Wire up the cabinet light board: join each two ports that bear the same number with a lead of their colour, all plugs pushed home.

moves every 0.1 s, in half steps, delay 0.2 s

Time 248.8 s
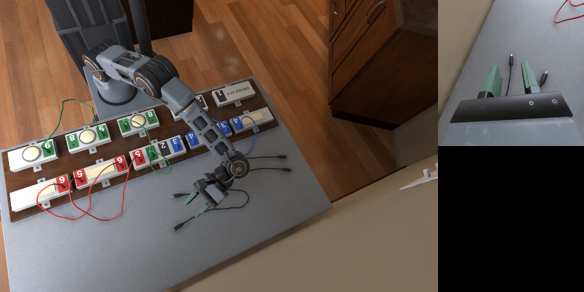C565 R498698281434547442433498575034e472643363

R472542469499514498500
R480532477499508498500
R490526484498504499500
R493522489
R496516493
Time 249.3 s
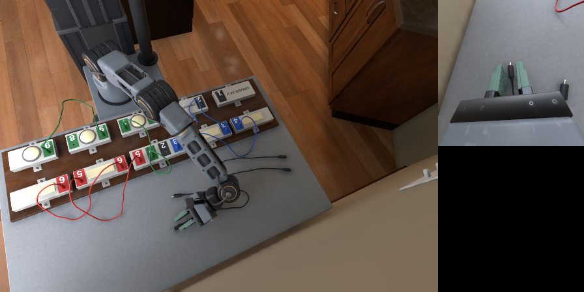C565 R490710272426547452446500584022e471658354

R497508495
R499506498
R498504499500500500479
hold
hold
hold
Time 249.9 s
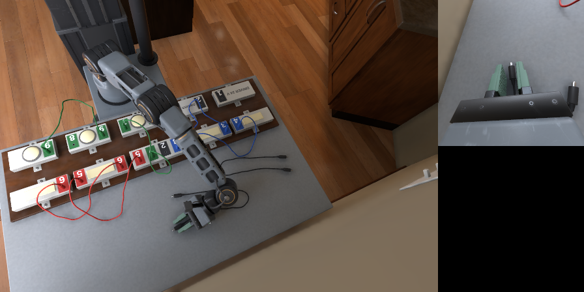C565 R489712271426547452446501584022e471662352

hold
hold
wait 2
R500498500
R501488498
R503462497501496496500
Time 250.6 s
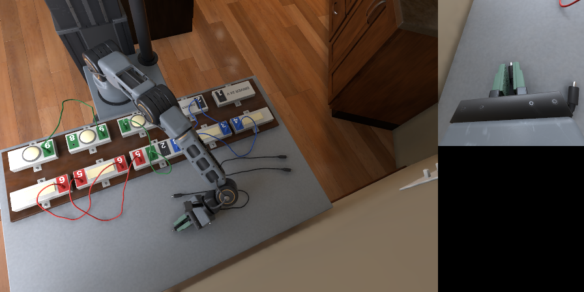C565 R489712271426547452446501584011e471662352

R507436496503494490500
R514410496503490482500
R518394495501486475500
R521382494498482470500
R523378492497480468500
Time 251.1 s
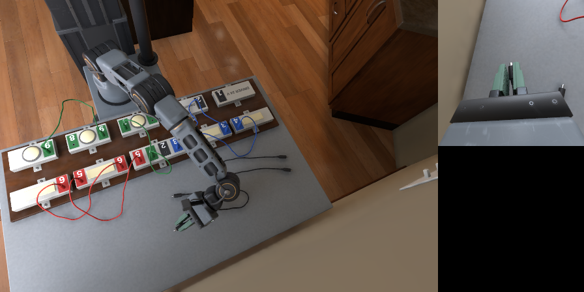C565 R491696269434555449441504581011e469652354

R523376492495480469500
R521374492492478471500
R521372492488478469500
R523372492486478469500
R523372492484476470500
